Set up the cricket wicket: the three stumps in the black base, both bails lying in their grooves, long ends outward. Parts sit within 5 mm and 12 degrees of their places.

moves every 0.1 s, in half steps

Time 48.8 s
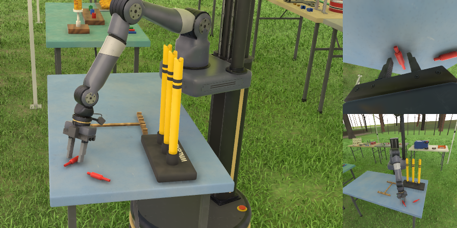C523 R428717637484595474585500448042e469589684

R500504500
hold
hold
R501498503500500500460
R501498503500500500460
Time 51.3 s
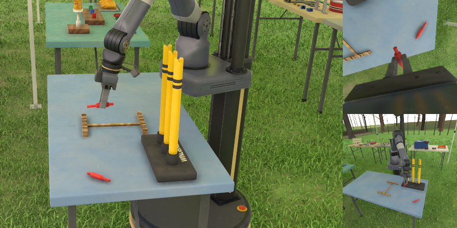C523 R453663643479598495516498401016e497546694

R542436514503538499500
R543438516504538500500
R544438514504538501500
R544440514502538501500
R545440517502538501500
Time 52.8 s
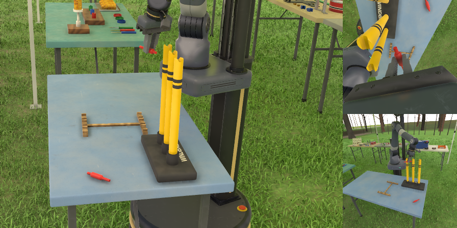C523 R492616656485596522419501441016e523526716

R552460520501538503500
R552470522503536503500
R550482519504536501500
R547490516502534501500
R540498513501528503500
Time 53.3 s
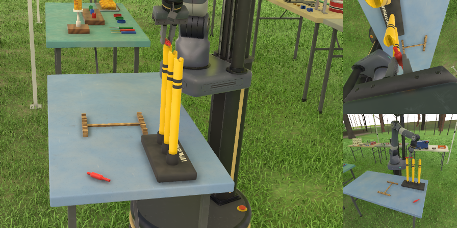C523 R505611660491596527405500469016e527524721

R528504511502518501500
R514504508502510501500
hold
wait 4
R497500501
hold
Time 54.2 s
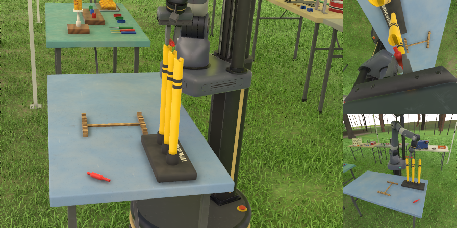C523 R509611662493595529403500478016e528524721

hold
hold
R500510500496500499500
R499520497
R498520499498500499500
R499516502498500499500
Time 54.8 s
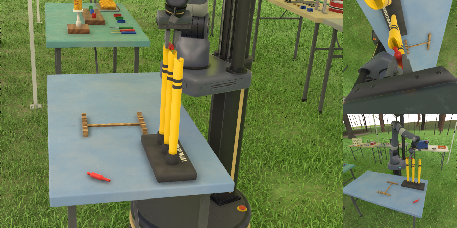C523 R509615661494596528403500477016e528524720

R500514504
R499512502
hold
hold
hold
hold
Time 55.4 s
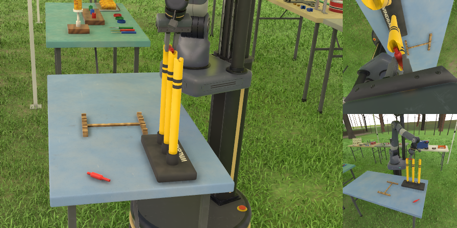C523 R509617661494596527403500477016e528524720

R499502502500500500526
hold
hold
hold
hold
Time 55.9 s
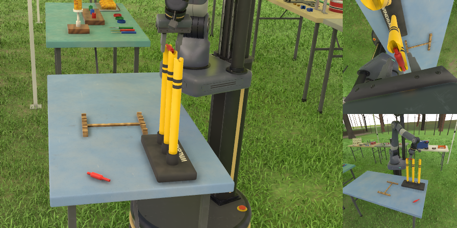C523 R509618661494596528403500478042e528524719

hold
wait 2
R501476496
R499454487498498499500
R477450464494492493500
R453460444492486488500
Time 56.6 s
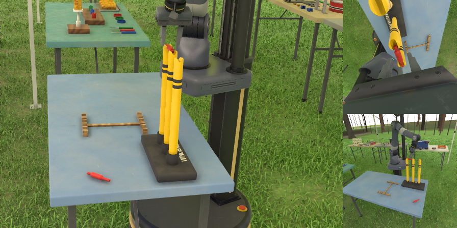C523 R507610657495597525403501475042e527524719

R435492435490482488500
R430524437488478487500
R431550444488478487500
R437566451490480488500
R444580457489480489500
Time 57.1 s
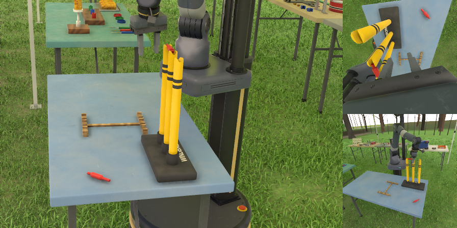C523 R489617640503599516411510456042e517531705

R451586464488482491500
R456590468490484492500
R458590469490484492500
R458590471490484492500
R457590473488482491500
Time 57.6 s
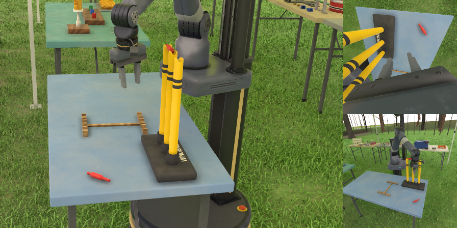C523 R478640631509599509419513443042e505544691

R455588472488482493500
R455590472488482493500
R457590473488482493500
R456588475488484493500
R456590475488484493500
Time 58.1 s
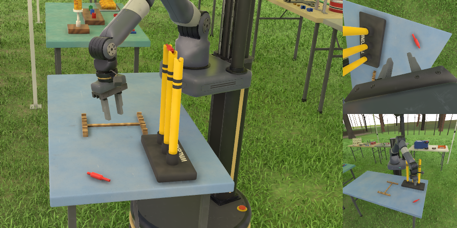C523 R464668622516599500432511427042e492562681

R457590477485482494500
R461592479485482494500
R462590481485484494500
R463590484485484494500
R466584487484484496500
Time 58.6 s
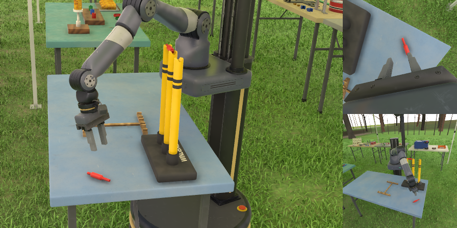C523 R453693615523597491446505416042e480586675

R476566491488488498500
R483546494490492498500
R493522497
R497504501
hold
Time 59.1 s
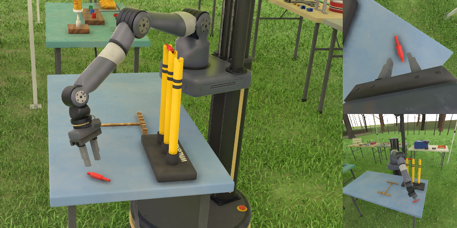C523 R448705614526596486452500412042e476598675

hold
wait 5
R507516498
R510534495
R513544494
R512542496
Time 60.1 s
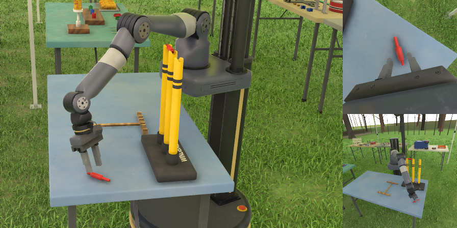C523 R450711612525596486452500412042e477603674

R510536495
R508526497
R504514500
hold
hold
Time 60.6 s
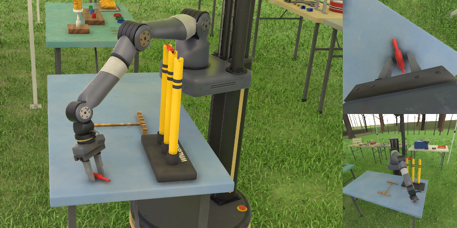C523 R452717611525596486452500412042e478609673

hold
R501498503501500498460
R501498503501500498460
R499498502500500500461
hold
hold
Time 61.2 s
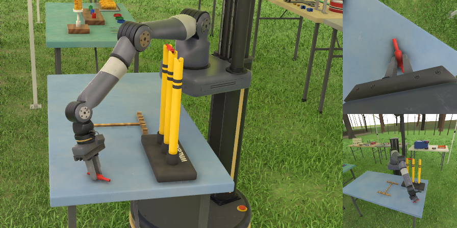C523 R452717612526596486452500412018e477610673

hold
R501484503
R501462503
R506436502
R511414504500504500500
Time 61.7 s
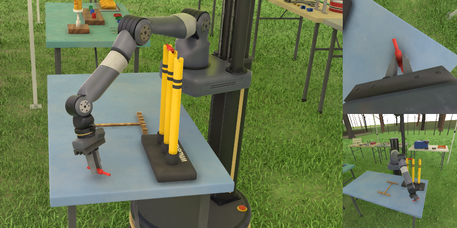C523 R452710612526596486452500412016e478602673

R520404510503510499500
R531402514503516499500
R539404517504518500500
R542408518504518500500
R543408521503520499500
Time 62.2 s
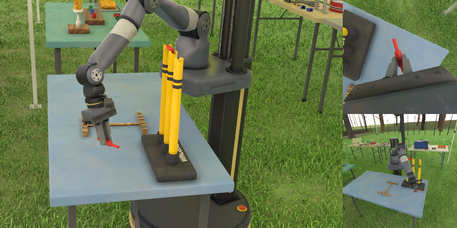C523 R461684615524596485440502420016e485574677

R543408523503520499500
R545406523503518499500
R545410523502518501500
R544410525502518501500
R543408527502518501500
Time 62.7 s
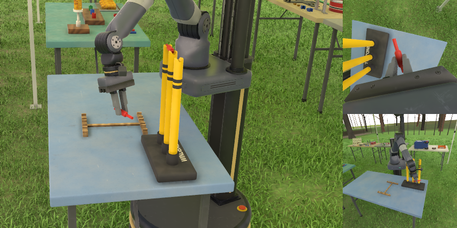C523 R473659621520596482426503433016e497550688

R543412527500518500500
R545412528500520500500
R547412529500520500500
R548414531499520502500
R550416532499520502500
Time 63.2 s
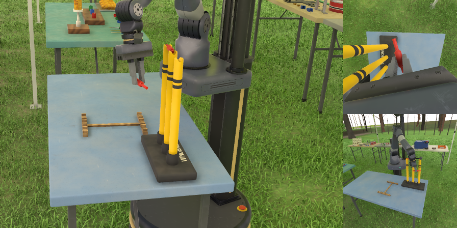C523 R486635628516596478415502448016e510533704

R552416533500520500500
R554420533498520499500
R556424532497520501500
R563436530497520501500
R571450531497520501500
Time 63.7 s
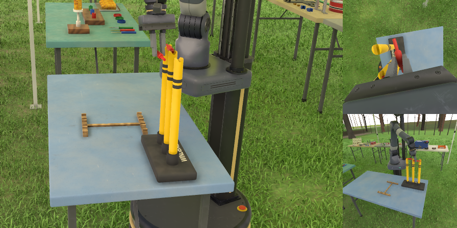C523 R501614636510596474406500466016e524523724

R567470527500518500500
R552490520500514500500
R534502511500508500500
R513502505500504500500
hold
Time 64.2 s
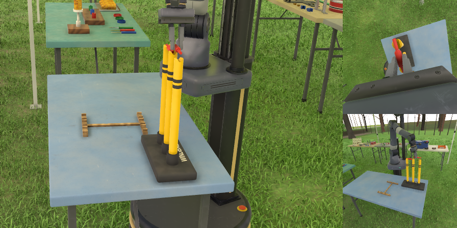C523 R514610641506596472403500477016e530521733

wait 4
R499500502
hold
hold
hold
R499510502498500499500
R499522502496500499500
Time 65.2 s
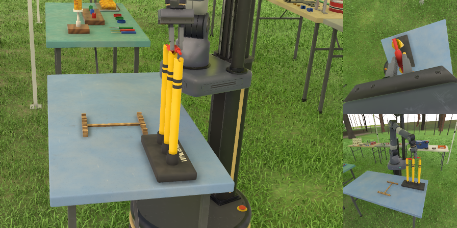C523 R514611641507596472403500477016e529521732

R499522504
R499518504498500499500
R499516502
R499512502
hold
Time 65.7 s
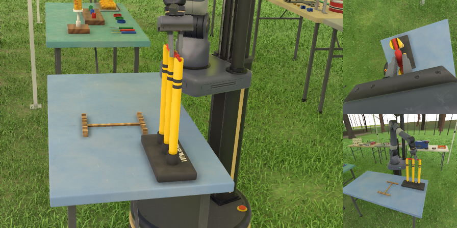C523 R513617641507595470403500477016e529522730

hold
hold
R499500502500500500526
hold
hold
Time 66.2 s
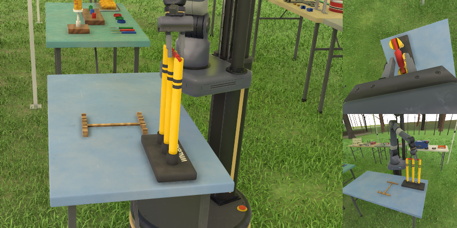C523 R513617641507595471403500477034e529522730

hold
R499500502
hold
hold
hold
R499476508500500500540
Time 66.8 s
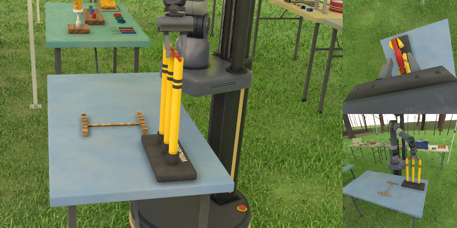C523 R513617641507595471403500477042e529522730

R499454521500500500540
R502452552498500499540
R508462580498500499535
R513470595
R514476593
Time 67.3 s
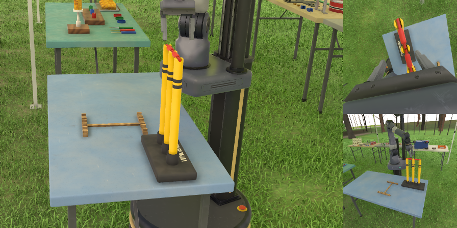C523 R515606656507595469403500477082e534520750

R511484573
R508490552
R505496527
hold
hold
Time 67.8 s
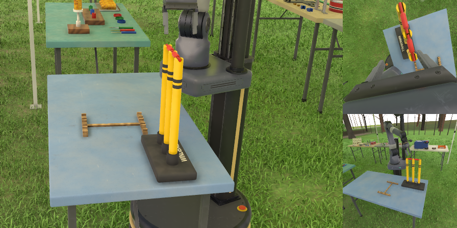C523 R517604668507595469403500477090e539522762

R498500499502500501500
hold
hold
hold
hold
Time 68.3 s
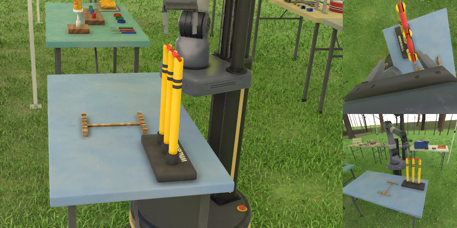C523 R517604668507595470403500477090e538522762

hold
hold
hold
hold
hold
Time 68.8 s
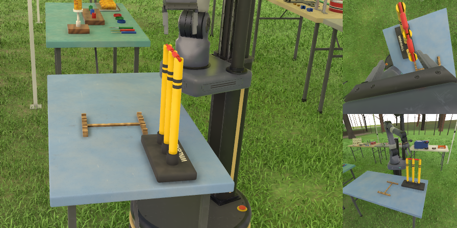C523 R517604668507595470403500477090e538522762

done
